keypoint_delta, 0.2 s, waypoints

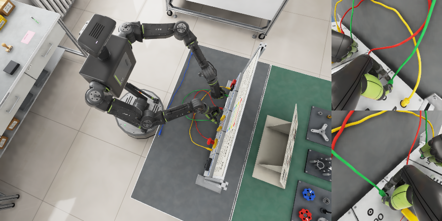R 233 1214 311, 51 56 -66, 43 50 75, 1, tips 9 34 125, 17 54 126, 7 45 64, -10 43 57, -22 41 52. L 298 1214 490, 81 58 2, 30 -43 85, 0, tips 13 -36 124, 16 -57 125, 7 -45 62, -10 -43 56, -22 -42 51. Base. Camera 1290, -7 95 30, 100 7 0

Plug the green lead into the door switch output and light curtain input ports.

R504500499503502504499497497t505511497i501490497m500500499l500500499 L499501500501499499501500499t503489497i501511496m500500500r500500500l500501501 B500500500
